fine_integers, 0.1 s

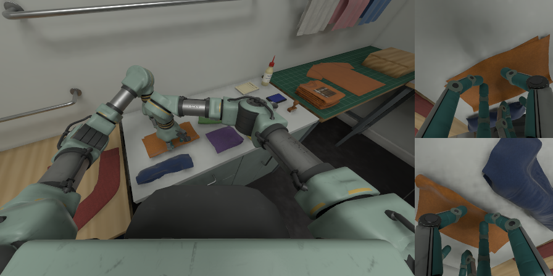R 471 160 458, 10 6 -99, -52 86 0, 26, tips 0 -43 146, 9 5 147, -9 5 147. L 569 230 469, -11 -7 -99, 52 -85 0, 26, tips 0 43 147, 9 -5 147, -9 -5 147. Base. Head 0 52. Camera 103 2 972, 62 0 -79, 0 -100 0
47092,16019,45808,-8108,29175,510,2576,0,-4280,14640,865,491,14675,-856,496,14695,56858,23028,46905,29783,8431,-1934,2597,0,4287,14660,852,-507,14651,-883,-505,14670,0,0,0,-23,9019

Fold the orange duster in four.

47130,16973,44921,-8103,29157,519,2602,0,-4299,14641,837,525,14680,-905,505,14650,56587,22816,45093,29786,8378,-1864,2594,0,4257,14657,846,-492,14653,-829,-477,14621,2,2,-6,-26,9019
